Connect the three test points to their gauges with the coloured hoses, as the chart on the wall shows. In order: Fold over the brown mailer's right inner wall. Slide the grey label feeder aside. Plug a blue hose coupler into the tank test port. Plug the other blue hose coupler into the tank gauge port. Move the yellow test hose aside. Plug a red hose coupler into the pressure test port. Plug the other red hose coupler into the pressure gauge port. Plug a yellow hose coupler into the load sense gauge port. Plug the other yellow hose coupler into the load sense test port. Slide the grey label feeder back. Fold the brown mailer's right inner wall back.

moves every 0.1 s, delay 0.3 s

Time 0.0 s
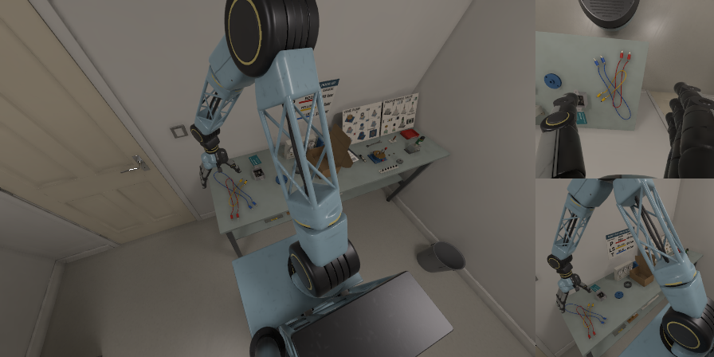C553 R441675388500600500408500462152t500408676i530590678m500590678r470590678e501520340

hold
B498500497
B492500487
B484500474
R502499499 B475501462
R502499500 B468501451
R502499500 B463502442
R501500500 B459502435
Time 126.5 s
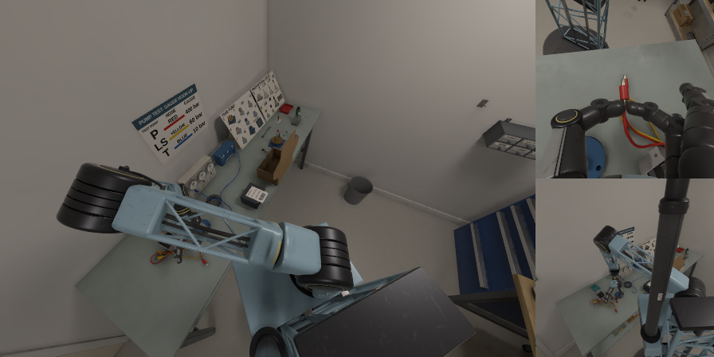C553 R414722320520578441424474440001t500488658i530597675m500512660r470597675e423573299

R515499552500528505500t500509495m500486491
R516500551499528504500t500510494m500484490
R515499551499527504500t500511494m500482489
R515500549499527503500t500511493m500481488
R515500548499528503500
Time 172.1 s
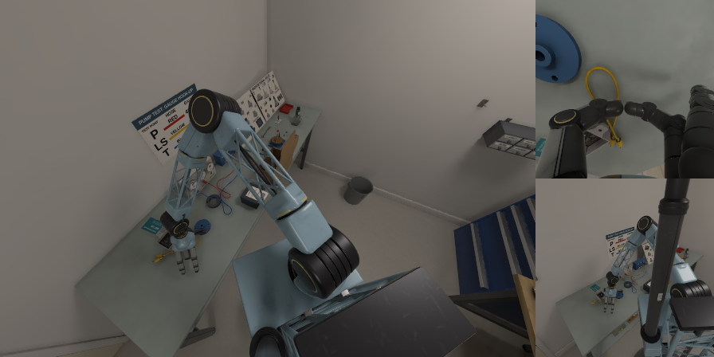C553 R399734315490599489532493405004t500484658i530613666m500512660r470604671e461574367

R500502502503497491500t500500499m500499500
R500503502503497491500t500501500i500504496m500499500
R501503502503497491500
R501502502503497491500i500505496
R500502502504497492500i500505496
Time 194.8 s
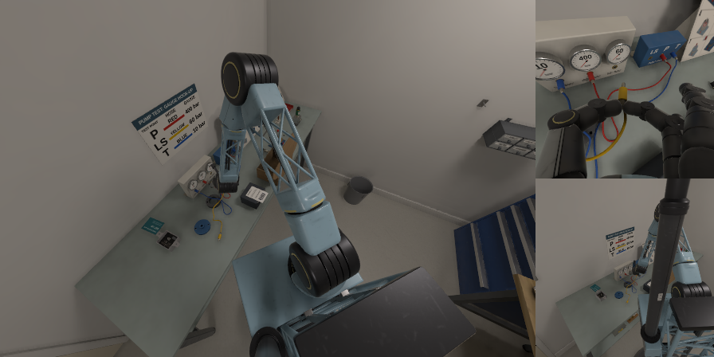C553 R430710412462568563578486562000t500484659i530597675m500507661r470597675e490553372

R487531521504483498500
R482528512505489497500
R482523505505495497500
R485516501504498498500
R491509500
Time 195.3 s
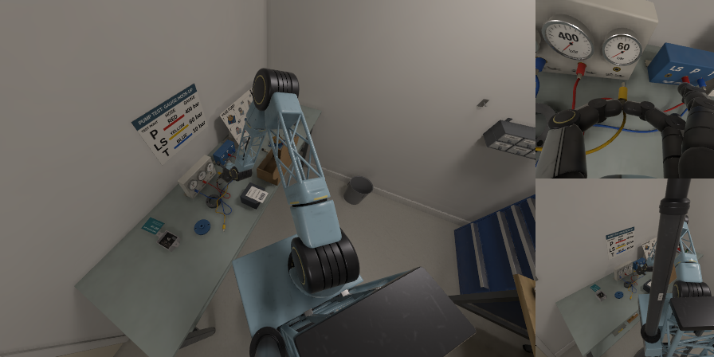C553 R425724428442567547547481586000t500484659i530595675m500507661r470595676e505570387

R496503501501500500500t500513492i500499501m500481488r500499501
Rt500509494i500498501m500487492r500498501
Rt500508496m500489494
Ri500499501r500499500
Rt500508495
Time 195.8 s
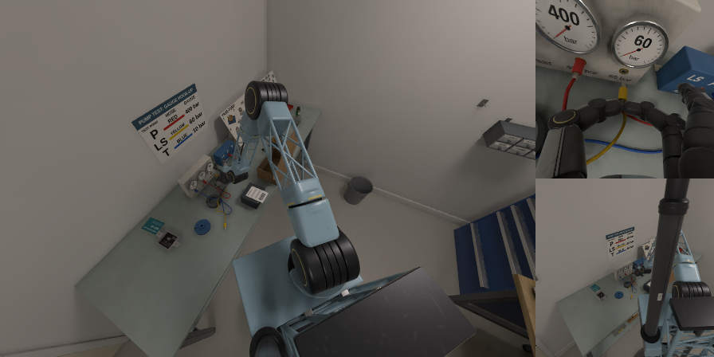C553 R420732430442566548542474587000t500484659i530595676m500507661r470595676e498577389

Ri500501500
hold
R500500500501500501500
R499500500502499503500
R498500501503498506500
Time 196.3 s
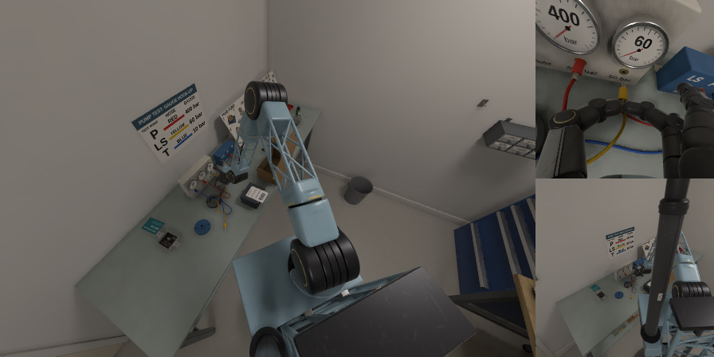C553 R419732430442566548542474587000t500484660i530594677m500507661r470594677e498577389

R497500502504497509500t500509495m500488493r500501500
R495499502504497509500
R493499502503498507500t500510494m500486491
R492499503t500509494m500487492r500499500
R493500503t500508495m500489493
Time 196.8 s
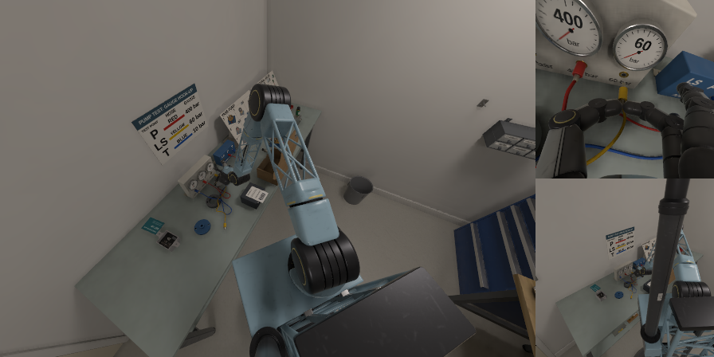C553 R418732431436559549542474587000t500484660i530594677m500507661r470594676e502582392

R494500502
R496500502
Rr500501500
Rm500488493
Rt500510494m500486491
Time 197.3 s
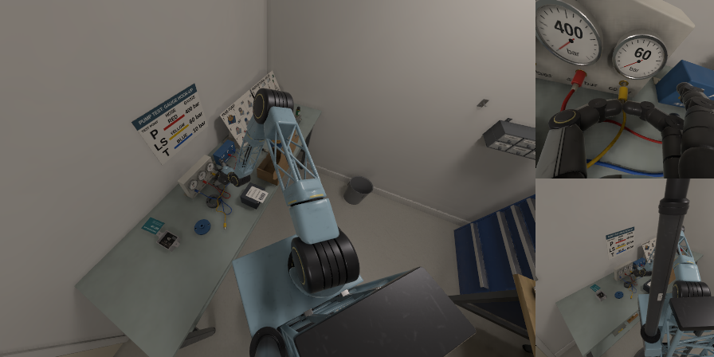C553 R415731432432554549542474587000t500484660i530594677m500507661r470594677e504586394

Rt500511493m500484490
Rt500512493m500482489
R498499501501499502500t500517489i500502499m500475482r500501499
R497500502502499504500t500520486m500471478
R496500503i500501500
R494499503501500502500m500471477
R492499503i500499500r500499501
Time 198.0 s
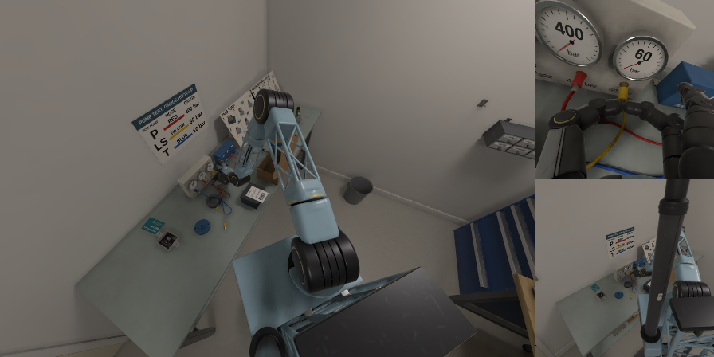C553 R414731432430552549542474587000t500484660i530595676m500507661r470595676e504587395

R492500503
R491500504
R489499505
R488499506
R488499506
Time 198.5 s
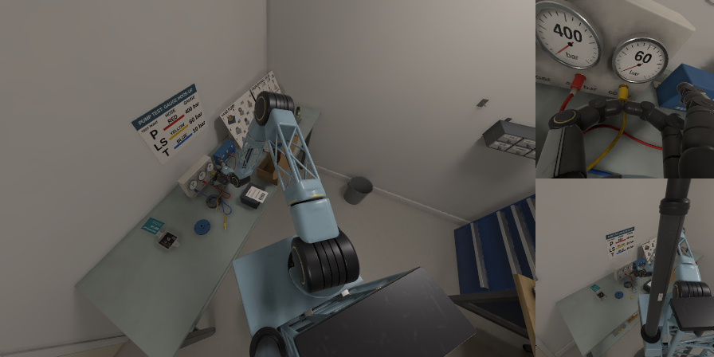C553 R413731433429551549542474587000t500484659i530595676m500508661r470595676e505589395

R490499504
hold
hold
R495499502
R499499500
R501500498
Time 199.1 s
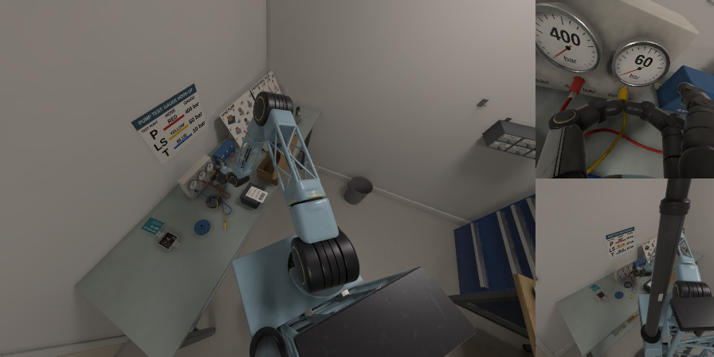C553 R411731434429551549542474587000t500484659i530595676m500508661r470594677e504589395

R503500497
R503500497
hold
hold
R502500498
R501500499t500520486m500470477
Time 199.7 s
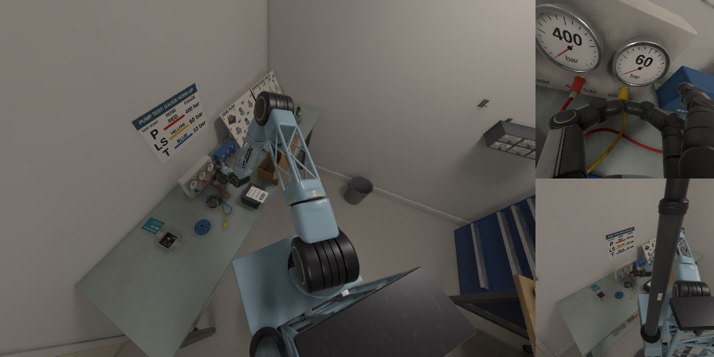C553 R412731433429550550543474587000t500485660i530595676m500508662r470594677e505589395

Rt500514490i500508497m500479484r500508496
Rt500503495i500520489m500497494r500517491
Rt500495498i500522487m500510498r500528482
Rt500494499i500516489m500512499
Rt500493500i500513490m500512501
Rt500496500m500506501r500505495
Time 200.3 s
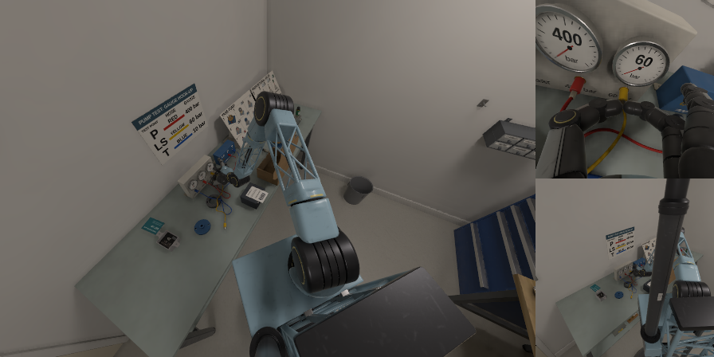C553 R412731433429550550542474587000t500485659i530603672m500508661r470602673e505589395

Rt500499500m500501500r500502498
Rr500502498
Rr500504496
Rr500504496
hold
